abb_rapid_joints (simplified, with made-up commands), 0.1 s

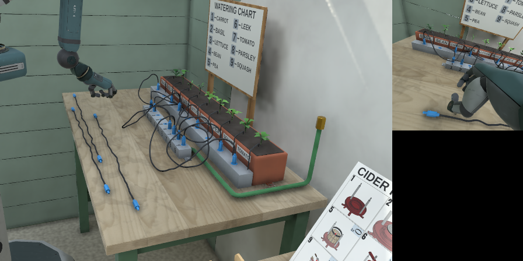R joints 23 47 141 -50 39, 447 -130 921, 32 27 -91, 60 -80 -3, 10, tips 18 29 107, 17 65 108, 6 43 74. Torso joints 771. Base. Camera -662 -1162 1427, 81 43 -39, 49 -87 6
MoveAbsJ [23.2,46.8,140.8,-49.9,39.0], v10, fine, tool0;
g_MoveTo 10.2;
Set_thumb [17.5,28.8,106.7];
Set_index [17.5,65.0,107.7];
Set_middle [6.2,43.1,73.8];
Set_torso [771.3];
Set_base [0.0,0.0,0.0];

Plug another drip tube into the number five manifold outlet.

MoveAbsJ [21.8,56.9,138.3,-57.3,39.9], v500, fine, tool0;
g_MoveTo 10.4;
Set_thumb [17.5,28.9,106.7];
Set_index [17.6,65.2,107.8];
Set_middle [6.2,43.1,74.1];
